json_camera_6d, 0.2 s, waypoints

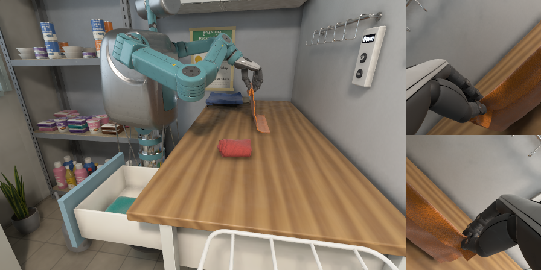R 214 -197 881, 19 93 32, 97 -14 -18, 0, tips 15 36 125, 22 51 126, 9 52 125. L 256 -273 1076, 19 93 31, -94 9 32, 0, tips 16 -36 125, 21 -52 126, 6 -51 124. Base. Camera 1163, -2 -93 -36
{"right": {"position": [0.214, -0.197, 0.881], "rotation": [0.121, -0.350, 0.929, 0.974, -0.139, -0.180], "gripper": 0.000, "thumb": [0.015, 0.036, 0.125], "index": [0.022, 0.051, 0.126], "middle": [0.009, 0.052, 0.125]}, "left": {"position": [0.256, -0.273, 1.076], "rotation": [-0.267, 0.349, -0.898, -0.945, 0.089, 0.316], "gripper": 0.000, "thumb": [0.016, -0.036, 0.125], "index": [0.021, -0.052, 0.126], "middle": [0.006, -0.051, 0.124]}, "base": [0.000, 0.000, 0.000]}

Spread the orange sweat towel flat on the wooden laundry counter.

{"right": {"position": [0.190, -0.181, 0.892], "rotation": [0.121, -0.350, 0.929, 0.980, -0.106, -0.168], "gripper": 0.000, "thumb": [0.020, 0.074, 0.105], "index": [0.018, 0.026, 0.113], "middle": [0.005, 0.040, 0.119]}, "left": {"position": [0.231, -0.256, 1.087], "rotation": [-0.267, 0.352, -0.897, -0.951, 0.053, 0.304], "gripper": 0.000, "thumb": [0.020, -0.072, 0.106], "index": [0.018, -0.025, 0.112], "middle": [0.005, -0.041, 0.118]}, "base": [0.000, 0.000, 0.000]}
